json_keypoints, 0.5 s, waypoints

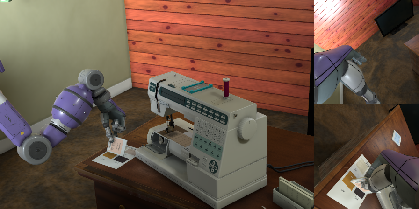R 409 -416 55, -39 -36 -85, 91 0 -42, 0, tips 15 38 125, 17 54 125, 7 44 68, -10 41 60. L 420 -16 528, 0 0 -100, -100 0 0, 96, tips 15 12 123, 21 -106 124, 4 -106 125, -13 -107 122. Camera -718 -1567 851, 71 59 -39, 62 -78 -7
{"right": {"points": [456.0, -372.9, 156.9, 399.9, -416.1, 59.5, 418.0, -416.0, 51.1], "thumb": [15.4, 38.4, 124.5], "index": [16.6, 54.0, 125.2], "middle": [6.6, 44.3, 68.0], "ring": [-10.4, 41.0, 60.3]}, "left": {"points": [419.9, -16.1, 648.2, 361.9, -16.1, 528.2, 477.9, -16.0, 528.1], "thumb": [15.0, 12.0, 123.1], "index": [21.1, -105.7, 124.2], "middle": [4.0, -106.2, 125.3], "ring": [-12.5, -106.9, 121.5]}}

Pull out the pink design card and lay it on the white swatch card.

{"right": {"points": [459.9, -369.7, 144.0, 400.5, -414.6, 49.4, 418.6, -415.4, 40.5], "thumb": [16.4, 42.8, 123.4], "index": [16.4, 49.8, 124.6], "ring": [-10.5, 41.0, 60.4]}, "left": {"points": [420.0, -16.0, 648.1, 361.9, -16.1, 528.2, 477.9, -16.0, 528.1]}}
